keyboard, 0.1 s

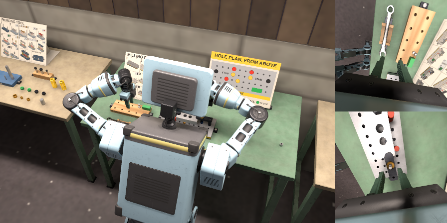R 167 1344 1244, 0 100 0, 32 0 95, 36. L -268 1301 1287, 0 100 0, 34 0 94, 36. Base. Camera 1468, -3 73 68, 100 4 0

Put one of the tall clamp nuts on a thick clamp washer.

R> d21 s8
